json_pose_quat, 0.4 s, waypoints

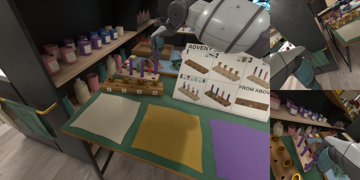R 915 -69 197, 1 0 -100, 92 38 1, 11, tips 22 42 153, 30 73 154, 6 75 154. L 409 599 154, 0 0 -100, -100 0 0, 119, tips 21 13 152, 30 -130 154, 6 -130 154. Base. Head 4 37. Camera 264 6 446, 80 6 -60, 7 -100 0
{"right": {"position": [0.915, -0.069, 0.197], "rotation": [0.006, 0.556, 0.831, 0.004], "gripper": 0.011, "thumb": [0.022, 0.042, 0.153], "index": [0.030, 0.073, 0.154], "middle": [0.006, 0.075, 0.154]}, "left": {"position": [0.409, 0.599, 0.154], "rotation": [0.001, 0.707, -0.707, 0.001], "gripper": 0.119, "thumb": [0.021, 0.013, 0.152], "index": [0.030, -0.130, 0.154], "middle": [0.006, -0.130, 0.154]}, "base": [0.000, 0.000, 0.000], "head": [0.069, 0.647]}

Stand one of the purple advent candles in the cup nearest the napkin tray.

{"right": {"position": [0.865, -0.073, 0.189], "rotation": [0.008, 0.522, 0.853, 0.012], "gripper": 0.000, "thumb": [0.022, 0.052, 0.150], "index": [0.029, 0.067, 0.153], "middle": [0.006, 0.071, 0.152]}, "left": {"rotation": [0.000, 0.707, -0.707, 0.000]}, "head": [0.070, 0.646]}
